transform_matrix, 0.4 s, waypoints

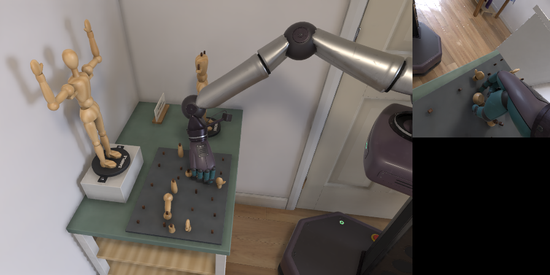R 555 258 27, 9 -8 -99, -74 66 -12, 21, tips 15 22 124, 15 72 126, 6 44 74, -10 40 66, -21 39 60. Camera 218 763 745, 41 -62 -67, -84 -55 -1
matrix: -0.668 -0.738 0.090 0.555 -0.744 0.663 -0.081 0.258 0.000 -0.121 -0.993 0.027; gripper: 0.021; thumb: 0.015 0.022 0.124; index: 0.015 0.072 0.126; middle: 0.006 0.044 0.074; ring: -0.010 0.040 0.066; little: -0.021 0.039 0.060

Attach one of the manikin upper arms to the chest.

matrix: -0.668 -0.738 0.091 0.554 -0.744 0.663 -0.081 0.258 0.000 -0.122 -0.993 0.028; gripper: 0.012; thumb: 0.015 0.027 0.124; index: 0.016 0.063 0.126
